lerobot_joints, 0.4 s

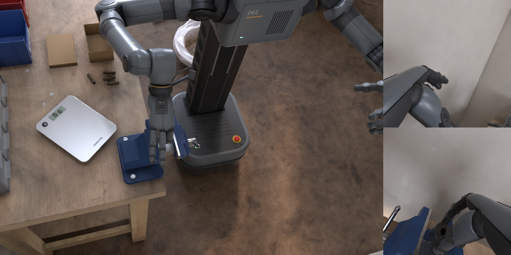R joints -28 69 45 121 -110 75 -160, 431 -417 1042, 6 -1 -100, 98 -19 6, 77, tips 20 15 127, 25 64 123, 6 153 101, -22 144 97. L joints 55 44 -12 88 -77 61 -151, 573 33 1303, -19 -88 -43, -91 32 -26, 96, tips 17 13 122, 29 -106 123, 6 -107 125, -18 -107 121. Torso joints 641. Camera 883 -583 1950, -44 24 -87, 26 96 13
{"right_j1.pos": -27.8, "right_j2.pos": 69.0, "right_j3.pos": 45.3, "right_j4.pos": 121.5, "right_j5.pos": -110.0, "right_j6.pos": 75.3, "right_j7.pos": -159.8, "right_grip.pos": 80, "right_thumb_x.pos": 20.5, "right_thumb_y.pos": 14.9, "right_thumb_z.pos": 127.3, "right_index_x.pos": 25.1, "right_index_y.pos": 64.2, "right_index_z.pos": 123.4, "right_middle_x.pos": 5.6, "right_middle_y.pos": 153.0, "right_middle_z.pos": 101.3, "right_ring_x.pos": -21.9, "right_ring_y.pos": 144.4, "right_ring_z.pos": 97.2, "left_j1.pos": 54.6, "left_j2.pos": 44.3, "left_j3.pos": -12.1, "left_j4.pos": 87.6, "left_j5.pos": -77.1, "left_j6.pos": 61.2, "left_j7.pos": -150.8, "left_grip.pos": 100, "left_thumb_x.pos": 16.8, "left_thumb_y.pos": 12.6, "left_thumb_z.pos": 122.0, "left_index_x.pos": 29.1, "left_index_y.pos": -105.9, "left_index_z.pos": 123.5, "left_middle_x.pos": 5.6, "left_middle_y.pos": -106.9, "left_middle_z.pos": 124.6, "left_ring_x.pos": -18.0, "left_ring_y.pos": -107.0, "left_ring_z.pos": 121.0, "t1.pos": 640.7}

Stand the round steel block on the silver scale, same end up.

{"right_j1.pos": -31.5, "right_j2.pos": 65.7, "right_j3.pos": 54.2, "right_j4.pos": 121.1, "right_j5.pos": -111.0, "right_j6.pos": 80.6, "right_j7.pos": -158.5, "right_grip.pos": 65, "right_thumb_x.pos": 22.4, "right_thumb_y.pos": 32.8, "right_thumb_z.pos": 127.2, "right_index_x.pos": 23.8, "right_index_y.pos": 48.8, "right_index_z.pos": 117.6, "right_middle_x.pos": 5.6, "right_middle_y.pos": 153.1, "right_middle_z.pos": 101.0, "right_ring_x.pos": -22.2, "right_ring_y.pos": 144.3, "right_ring_z.pos": 97.3, "left_j1.pos": 54.6, "left_j2.pos": 44.3, "left_j3.pos": -12.1, "left_j4.pos": 87.7, "left_j5.pos": -77.1, "left_j6.pos": 61.2, "left_j7.pos": -150.7, "left_grip.pos": 100, "left_thumb_x.pos": 16.8, "left_thumb_y.pos": 12.6, "left_thumb_z.pos": 122.0, "left_index_x.pos": 29.1, "left_index_y.pos": -105.9, "left_index_z.pos": 123.5, "left_middle_x.pos": 5.6, "left_middle_y.pos": -106.9, "left_middle_z.pos": 124.6, "left_ring_x.pos": -18.0, "left_ring_y.pos": -107.0, "left_ring_z.pos": 121.0, "t1.pos": 640.7}
